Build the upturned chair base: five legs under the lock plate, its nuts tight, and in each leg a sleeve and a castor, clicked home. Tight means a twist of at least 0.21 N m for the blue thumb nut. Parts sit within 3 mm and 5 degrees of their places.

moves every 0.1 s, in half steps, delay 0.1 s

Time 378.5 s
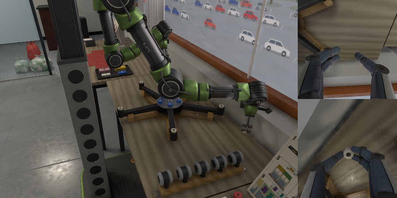C530 R610660465500600499462499407017t500483644i512517646m488517646e519596454 L524626609509599508479494598036t500527645i512474646m488473647e447606564

R422458616500468500500
R422458616500468502500
R422458616500468502500
R422458616500468502500
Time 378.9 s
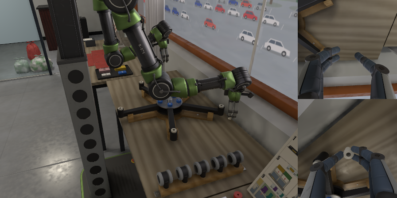C530 R597653485500600498481498402017t500483644i512517646m488517646e509600459 L524626609509599508479494598036t500527645i512474646m488473647e447606564

R427460611500468502500
R433462601500470502500
R446470581500476500500
R459478557502484500500
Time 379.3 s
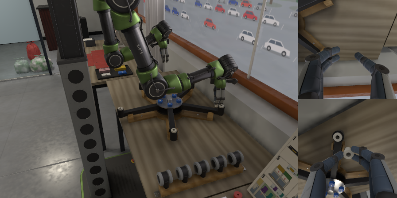C530 R585646503500600497500497400017t500483644i512517646m488517646e503602464 L524626609509599508479494598036t500527645i512474646m488473647e447606564

R477488531502492500500
R490494513
hold
hold
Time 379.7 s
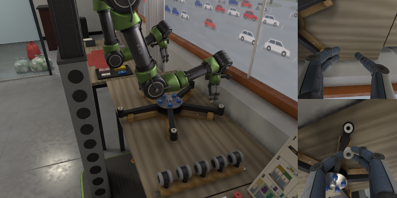C530 R581645509500600498505498400017t500483644i512517646m488517646e501603465 L524626609509599508479494598036t500527645i512474646m488473647e447606564

hold
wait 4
B500504500
B500513500
B500527500
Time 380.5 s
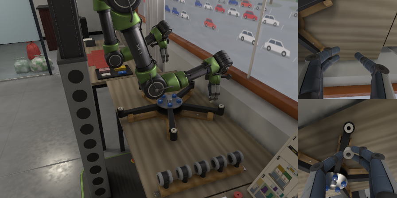C530 R581645510500600498505498400017t500483644i512517646m488517646e501603466 L523626610509599508479494598036t500527645i512474646m488473647e446606564

R495498505 B500540500
B499551500
B499557500
R498498502 B500558500
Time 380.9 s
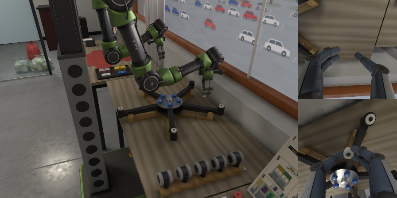C530 R575645528500600498505498400017t500483644i512517646m488517646e495603481 L517627628509599508479494598036t500527645i512474646m488473647e441606579

B500555500
B499550500
B499540500
B500528500
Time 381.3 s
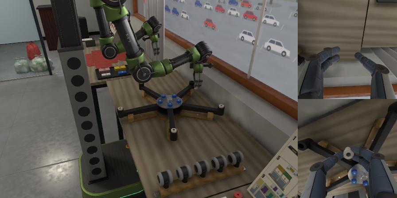C530 R567645551500600498505498400017t500483644i512517646m488517646e488603504 L510627651509599507479495598036t500527645i512474646m488473647e434606603

B500514500
hold
Rt500508498i500491497m500491497
hold
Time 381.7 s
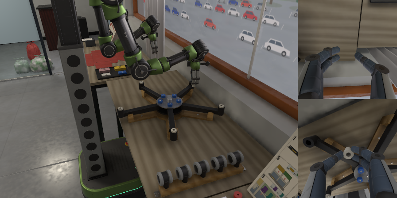C530 R566645555500600498505498400017t500483644i512517646m488517646e485603512 L508627656509599507479495598036t500527645i512474646m488473647e431606610

hold
hold
hold
hold
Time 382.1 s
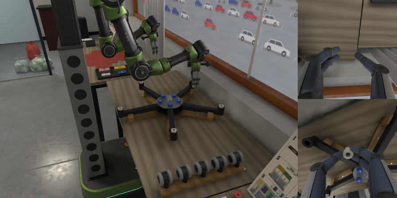C530 R566645555500600498505498400017t500482645i512516646m488516646e485603511 L508627656509599508479494598036t500527645i512474646m488473647e431606610

hold
hold
R500496516500496500500
R502492541500492500500
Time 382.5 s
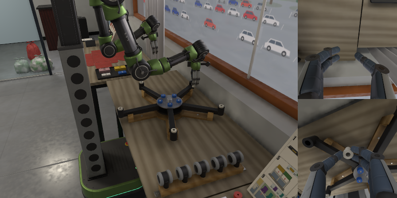C530 R566645555500600498505498400017t500482645i512516646m488516646e485603512 L508626656509599508479494598036t500527645i512474646m488473647e431606610

R505486578500486500500
R507484606500480500500
R510484627500476500500
R509492633500474500500
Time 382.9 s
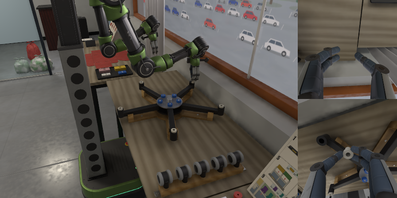C530 R567643569500600498514498401017t500482645i512516646m488516646e490601516 L508626656509599508479494598036t500527645i512474646m488473647e431606610

R507508616500476500500
R503528587500482500500
R501542551500490500500
R498546524
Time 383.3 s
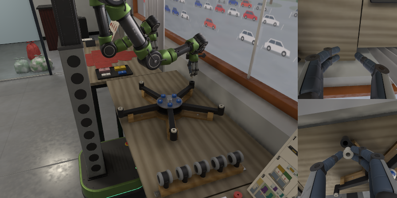C530 R568645588500600497527497404017t500482645i512516646m488516646e499595526 L508627656509599508479494598036t500527645i512474646m488473647e431606610

R499534506
hold
hold
Rt500510497i500493498m500493498
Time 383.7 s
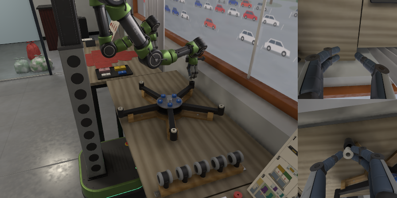C530 R568651590500600497528497404017t500482645i512516646m488516646e500594528 L508626656509599508479494598036t500527645i512474646m488473647e431606610

hold
hold
R496502497
R494506497
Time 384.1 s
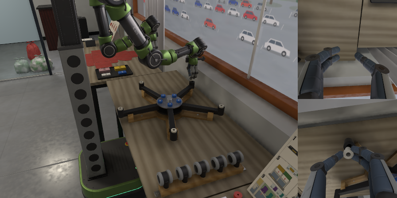C530 R568651590500600497528497404017t500483645i512517646m488517646e500594528 L508627656509599507479494598036t500527645i512474646m488473647e431606610

R494514497
R494520499
R496524499
R496528497
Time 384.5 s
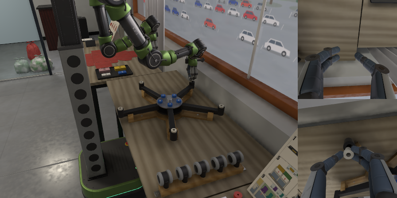C530 R568653590501600497528497404017t500483645i512517646m488517646e499594528 L508626656509599508479494598036t500527645i512474646m488473647e431606610

R496528497
hold
Ri500494498m500492497
Rt500504499i500495499m500493498
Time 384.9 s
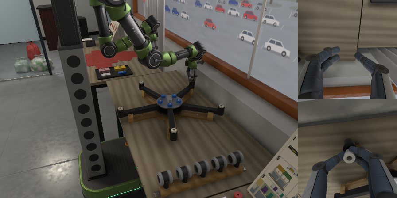C530 R568656590500600497528497404007t500489643i512512645m488513645e499594528 L508627656509599507479494598036t500527645i512474646m488473647e431606610

hold
hold
R498492498t500506498
R498486498i500495499
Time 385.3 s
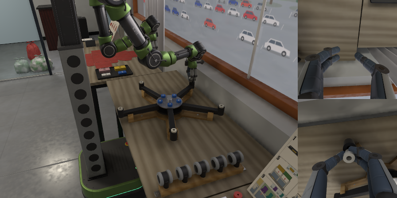C530 R568656590501600497528497404006t500488644i512511645m488511645e499594528 L508626656509599508479494598036t500527645i512474646m488473647e431606610

R500486500
hold
R498494500
hold
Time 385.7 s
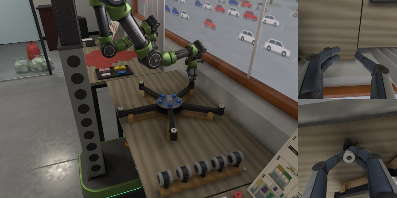C530 R568655590500600497528497404006t500488644i512511646m488512645e499594528 L508627656509599508479494598036t500527645i512474646m488473647e431606610

Ri500494497
hold
R504498499500500498500
R510496498499500494500
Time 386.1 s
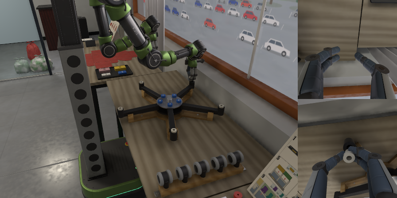C530 R568654590500600497528497404006t500488644i512511645m488512645e499595528 L508627656509599508479494598036t500527645i512474646m488473647e431606610

R513496496499500492500
R508496497
hold
hold
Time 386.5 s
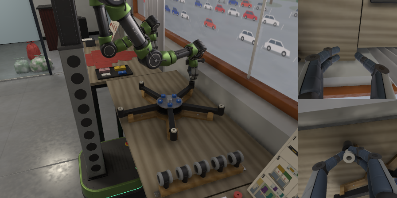C530 R570654589504600497528496404006t500488644i512511645m488512645e499594528 L508627656509599508479494598036t500527645i512474646m488473647e431606610

hold
R498502498
R498504498
R498510498
R498514498
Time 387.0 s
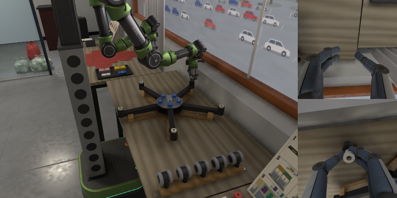C530 R570655589504600497528496404006t500488644i512511645m488512645e499594528 L508627656509599507479494598036t500527645i512474646m488473647e431606610

hold
hold
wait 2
R498500500t500503499i500497499m500497499
Rt500501500i500499500m500499500
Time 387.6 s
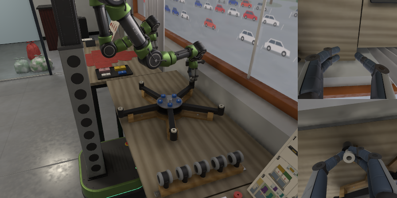C530 R570656589504600497528496404006t500488644i512511645m488512645e499594528 L508627656509599508479494598036t500527645i512474646m488473647e431606610

Rt500498500i500501500m500502500
Rt500497500i500503500m500503500
R498502498t500495500i500504500m500504500
Rt500490501i500509500m500509500
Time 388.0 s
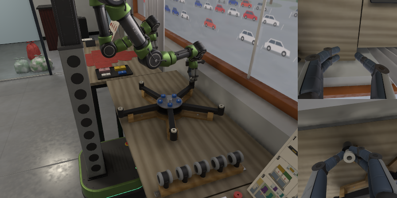C530 R570656589504600497528496404009t500487644i512513646m488514646e499594528 L508627656509599508479494598036t500527645i512474646m488473647e431606610

Rt500485502i500512501m500511501
Rm500510501
Rt500494501m500509501
Rm500503500
